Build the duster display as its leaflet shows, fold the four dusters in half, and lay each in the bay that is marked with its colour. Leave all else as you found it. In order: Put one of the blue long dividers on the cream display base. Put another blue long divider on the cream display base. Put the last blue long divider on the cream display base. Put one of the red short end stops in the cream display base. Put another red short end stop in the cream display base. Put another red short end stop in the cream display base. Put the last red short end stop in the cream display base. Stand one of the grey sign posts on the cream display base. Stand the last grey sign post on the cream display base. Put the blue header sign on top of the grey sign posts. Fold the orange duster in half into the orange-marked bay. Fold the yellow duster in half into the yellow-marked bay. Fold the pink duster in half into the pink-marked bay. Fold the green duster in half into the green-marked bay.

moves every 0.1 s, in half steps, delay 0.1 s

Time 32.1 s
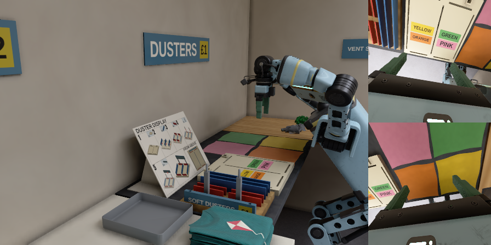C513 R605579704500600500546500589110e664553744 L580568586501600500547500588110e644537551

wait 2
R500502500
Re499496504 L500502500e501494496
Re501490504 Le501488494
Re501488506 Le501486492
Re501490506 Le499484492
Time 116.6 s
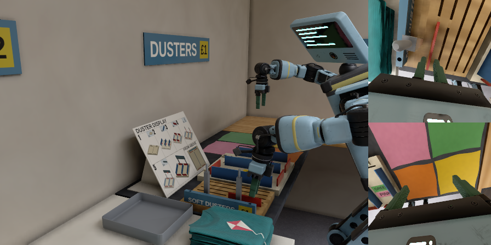C513 R606579706500600499546500589110e682531716 L555625510485598508547500588020e615548452

L500520500
hold
hold
hold
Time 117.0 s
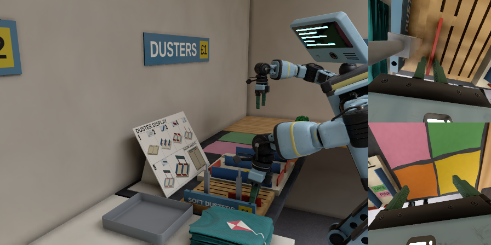C513 R606579706500600499546500589110e682531716 L555629510485598508547500588020e614549452

L502500500
L502500500500502502480
hold
hold
hold
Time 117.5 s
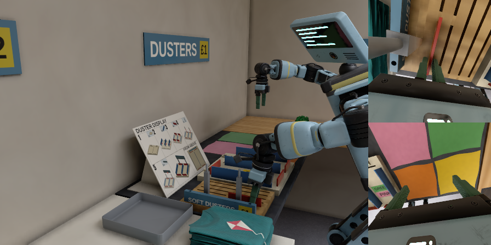C513 R606579706500600499546500589110e682531716 L556629510484598508548500588005e615548452

hold
hold
L500494500
L500486500
L500472500
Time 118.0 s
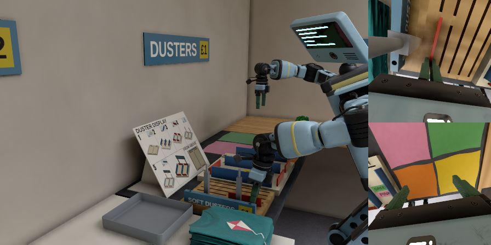C513 R606579706500600499546500589110e682531716 L556627510484598508548500588005e615548452

L500460500
L500444500
L499432504
L499436524502506500500
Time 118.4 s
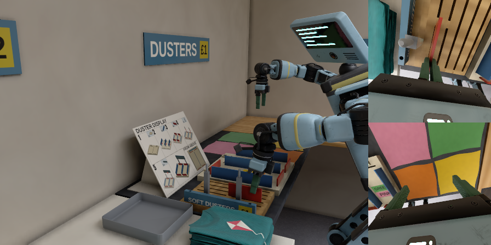C513 R606579706500600499546500589110e682531716 L556616510484598508548501588005e618546451

L500450546502514500500
L498472570500522498500
L498492585500526498500
L497500591500526500500
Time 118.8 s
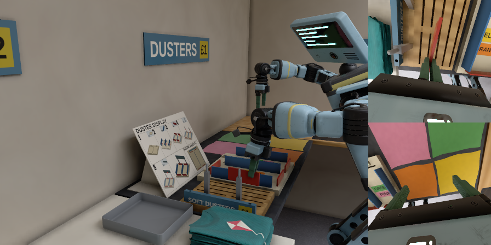C513 R606579706500600499546500589110e682531716 L556609524486598511561500579005e609550455

L498502589500526502500
L498500589500528500500e433520547
L496500586500530500500e436514552
L494500584502530500500
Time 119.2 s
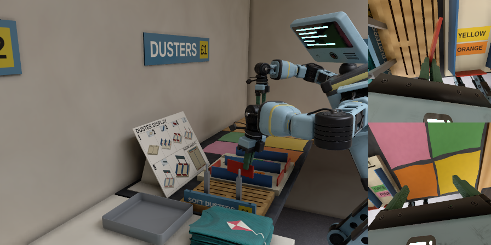C513 R606579706500600500546500589110e682531716 L555608543488598514576500565005e594554466

L495502580500532500500
L493500582500534500500
L491498581502532502500
L493500580502532502500
